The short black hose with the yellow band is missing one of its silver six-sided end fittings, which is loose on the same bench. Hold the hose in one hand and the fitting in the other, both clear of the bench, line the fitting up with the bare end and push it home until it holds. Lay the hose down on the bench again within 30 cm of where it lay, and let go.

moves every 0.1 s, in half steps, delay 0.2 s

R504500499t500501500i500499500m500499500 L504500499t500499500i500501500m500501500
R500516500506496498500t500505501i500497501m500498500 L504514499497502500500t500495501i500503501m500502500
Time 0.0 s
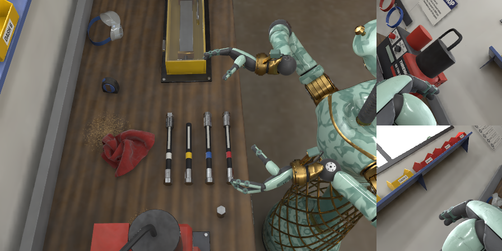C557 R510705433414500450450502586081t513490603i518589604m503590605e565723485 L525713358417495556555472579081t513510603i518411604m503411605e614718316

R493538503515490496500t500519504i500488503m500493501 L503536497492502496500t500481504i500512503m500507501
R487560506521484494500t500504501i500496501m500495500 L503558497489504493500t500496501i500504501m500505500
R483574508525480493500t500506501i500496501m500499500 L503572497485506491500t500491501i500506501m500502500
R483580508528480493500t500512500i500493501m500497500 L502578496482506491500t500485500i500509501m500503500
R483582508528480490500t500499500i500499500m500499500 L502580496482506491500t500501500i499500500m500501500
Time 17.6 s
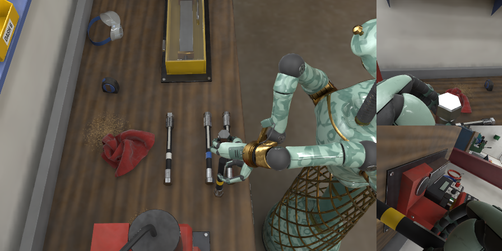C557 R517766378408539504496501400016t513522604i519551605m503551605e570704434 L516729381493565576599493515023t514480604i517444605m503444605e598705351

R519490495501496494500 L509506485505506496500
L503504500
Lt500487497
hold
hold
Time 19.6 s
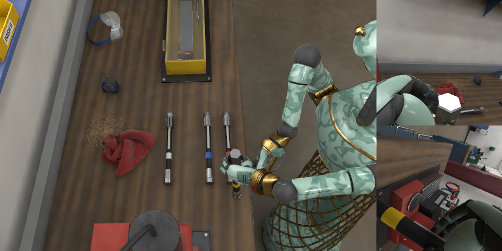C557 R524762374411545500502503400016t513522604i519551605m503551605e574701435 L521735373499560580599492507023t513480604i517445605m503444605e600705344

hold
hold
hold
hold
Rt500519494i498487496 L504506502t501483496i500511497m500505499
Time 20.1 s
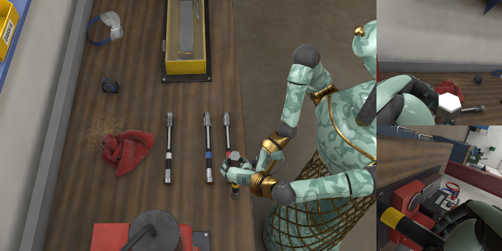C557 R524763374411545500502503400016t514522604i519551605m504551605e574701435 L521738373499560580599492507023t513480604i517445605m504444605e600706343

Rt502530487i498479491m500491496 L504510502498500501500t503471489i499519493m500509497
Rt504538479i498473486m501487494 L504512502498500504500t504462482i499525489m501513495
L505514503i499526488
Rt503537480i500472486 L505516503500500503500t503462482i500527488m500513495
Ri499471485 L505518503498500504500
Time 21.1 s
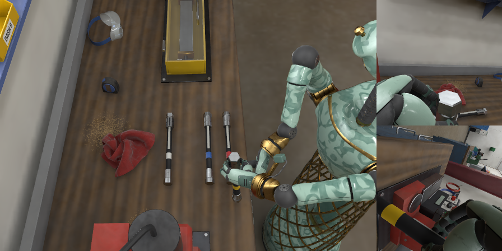C557 R524764374411546499502503400014t517525604i518552606m506551606e574702435 L522741373495560580600498508020t517477604i516444605m503446605e602706340

hold
L503506503
L503496503
R503492503 L503492503
L503492503
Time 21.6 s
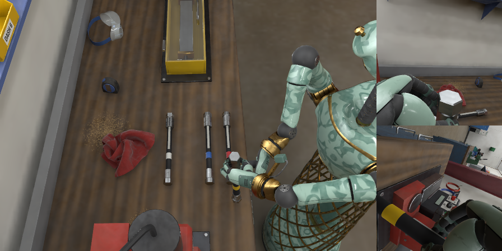C557 R524763374411545499502503400014t517525604i518552606m506551605e574702435 L522740373495560580600499507020t518477604i517444605m503446604e602706340

L504492502
L504492502
hold
Rt504537480i498472485
Lt504463480i500526488
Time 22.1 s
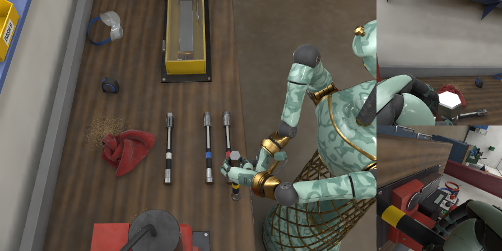C557 R524762374411545500502503400014t515525604i518552606m505551606e574701435 L521738373495560580600498507020t515478604i517444605m503445605e602705342

hold
Rt504534482i498473487 Lt503471488i500520492m501510496
Rt503531485i498476489m499488494 L505500503t501489497i500507498m500504499
Rt503528488i498478491m499489495 L505502503t500501500i500499500m500499500
Rt502526489i499479491m499490495 L504502502t500502500i500498500m500498500
Rt502524491i498480492m500491496 Lt500502500i500497500m500497500
Rt502523491i499481492 Lt500503500i500496500m500496500
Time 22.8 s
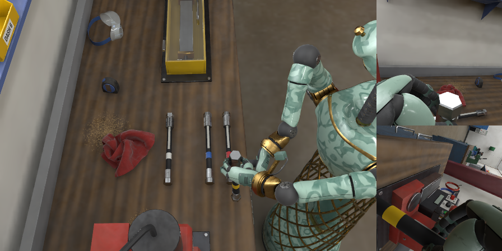C557 R524762374411545500502503400014t516525604i519552606m504551606e574701435 L522738374495560580600498507024t515480605i517443605m503444605e602705341

L502498499t499511499i500488500m500488500
Rt499522492m500494497 L503482485t498518500i500481500m500481500
R498498504t497522492i500482493m500495498 L505464471t498519500i501481500m501480500
R472496513496502498500t497522492 L505454462i501488500
R441494522492506496500e453522531 L505456462t499506500
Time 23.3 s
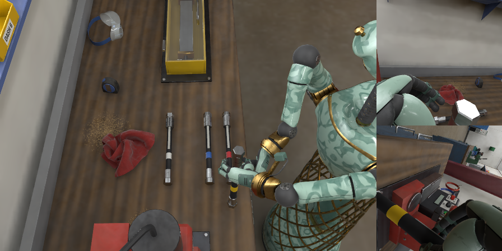C557 R524762375411545499502503400014t518524604i518552606m504549605e574701435 L522735371495560580600498507052t514493604i517428606m503429605e602705341

R416494532489508493500 L502474477
R402496538488510492500
R401496539488510492500
R403494540488510492500
R405496541487512490500
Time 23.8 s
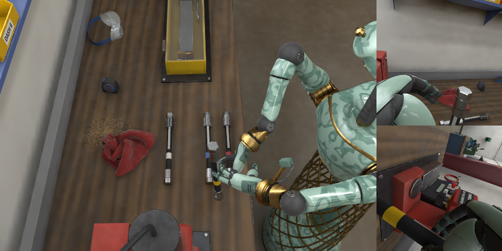C557 R506762380413550501497496400015t516524604i518552606m504551606e564706443 L522728364495560580600498507070t512502605i518419606m504419605e602706340

R409502543484514490500t500521493i499484494
R424520549480516488500
R440536556477518485500
R461548560475522482500t501522492
R478554559475522482500
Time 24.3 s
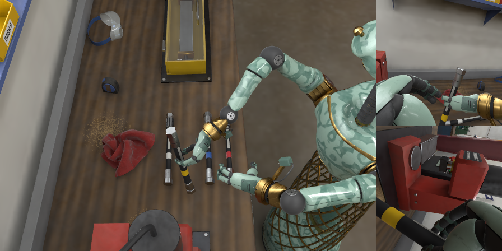C557 R480764392419559503484483403015t515523604i519552606m504551606e553717450 L522728364495560580600498507070t512502605i518419606m504419605e602706340

R490550557473522483500
R494542556475522482500
R497534554475522482500
R499528552475522482500
R502528550475520482500e498538532
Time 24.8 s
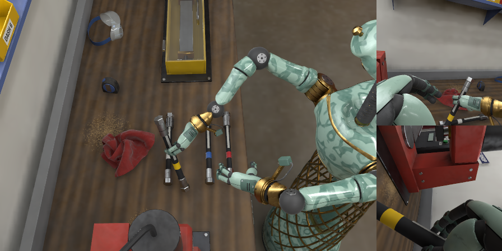C557 R472779408432573503460466415015t515523604i519551606m504551606e547730462 L522728365495560580600498507070t512502605i518419606m504419605e602706340

R502528547475520482500
R507530546475522482500
R510532544476522480500
R511536540476520480500
R513536536475520482500
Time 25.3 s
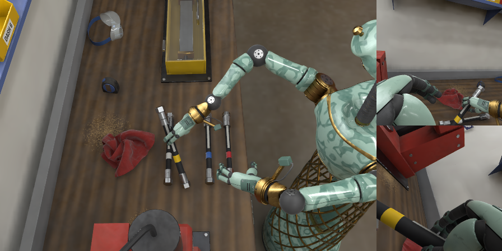C557 R472789423448585495436457437015t515523604i519551606m504551606e549740474 L522728365495560580600498507070t512502605i518419606m504419605e602706340

R518538532475522482500t503522492
R521540529476522480500
R521540526476520480500
R523540522475520482500
R526540520475522482500
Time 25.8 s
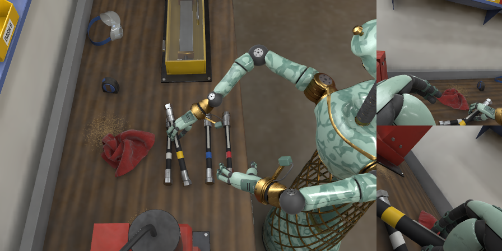C557 R475799431460591484419458459015t516523604i519552606m504550606e551746480 L522728365495560580600498507070t512502605i518419606m504419605e602706340

R529540517475522482500
R530538514476520483500
R527536511479518484500
R522526508484514487500
R518518503488510492500
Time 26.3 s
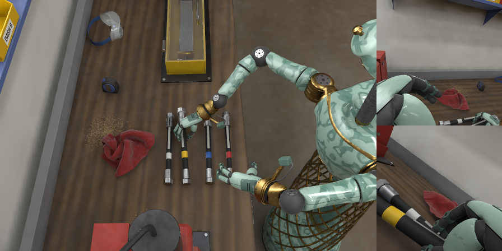C557 R482810437472591469407466486015t516523604i519552606m504550606e555754485 L522728365495560580600498507070t512502605i518419606m504419605e602706340

R513512500492506493500
R510508500495502497500t501518495i498488496m500495498
Rt500506499i499496499m500498500
Rt500499500i500501500m500501500
Rt500498500i501502500m500502500
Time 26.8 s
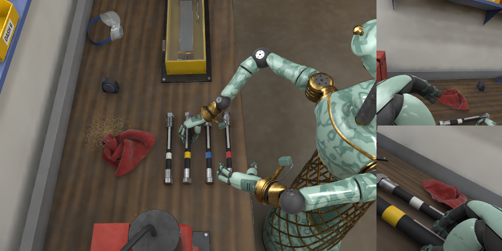C557 R485815438476589462404473498015t516523604i519552606m504550606e556757486 L522728365495560580600498507070t512502605i518419606m504419605e602706340

Rt500497500i501503500m500503500
Rt500496500i500504500m500504500
R502500499500502500500t499491499i500510499m500510499
Rt498493499i499508499
R504498499t497494499
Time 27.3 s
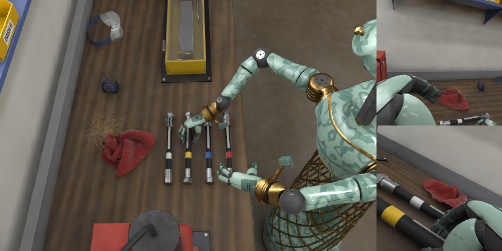C557 R485816438477589461404474498024t516518605i519556606m504555606e556757486 L522728365495560580600498507070t512502605i518419606m504419605e602706340

Rt497498500
Rt498502500i499500500
hold
Rt500504500
hold
hold
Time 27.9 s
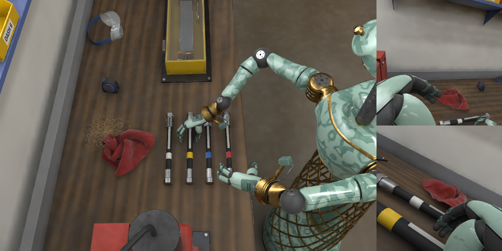C557 R486815438476589462404474498036t512514604i518563605m504562605e556757487 L522728365495560580600498507070t512502605i518419606m504419605e602706340

hold
hold
R503498497 L503500497
hold
Rt500502501
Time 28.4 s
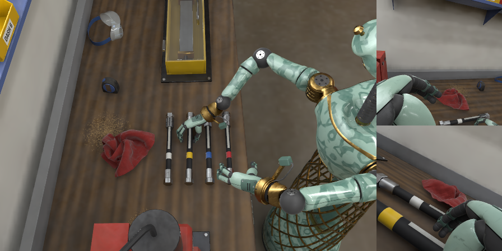C557 R485816438476589462404474498035t513515604i517563605m504562605e556757487 L522728365495560580600498507070t512502605i518419606m504419605e602706340

hold
hold
R504480499
R504460499t501498500i500503500m500504500
R510442500t501488499i500512500m500512500
R520430499t500487499i500512500m500513500
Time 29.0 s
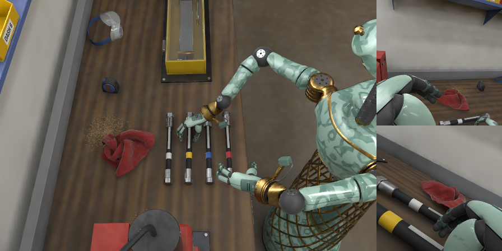C557 R486813438476589462404474498034t512516605i517563605m504563605e556756487 L521728365495560580600498507070t512502605i518419606m504419605e602706340

R532430502m500509500e527478524
R544436503i500504500
R542448502 L504500499
R534464501
R517482499
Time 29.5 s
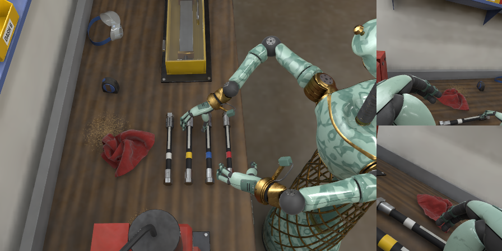C557 R493795438476589462404473498059t512504604i518575605m504575605e564749493 L522728365495560580600498507070t512502605i518419606m504419605e602706340

R506494498
hold
hold
hold
hold
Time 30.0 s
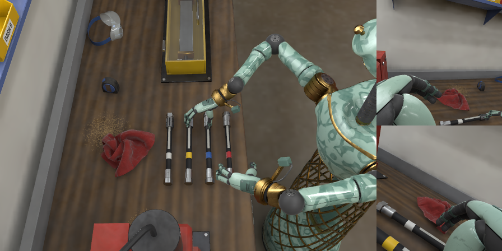C557 R495792439476589462404474498060t512503604i518576605m504575605e567749496 L521728364495560580600498507070t512502605i518419606m504419605e601706340

hold
hold
hold
hold
hold
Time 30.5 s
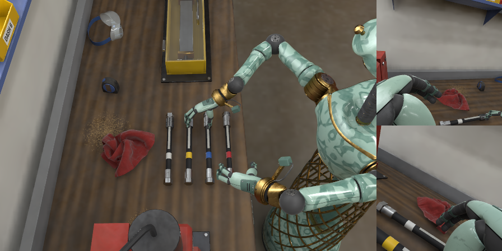C557 R496792439476589462404474498060t512503604i518576605m504575605e567749496 L521728364495560580600498507070t512502605i518419606m504419605e601706340

hold
hold
hold
hold
hold
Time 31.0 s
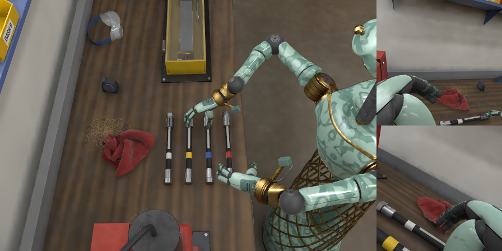C557 R496792439476589462404474498060t512503604i518576605m504575605e567749496 L521728364495560580600498507070t512502605i518419606m504419605e601706340

done
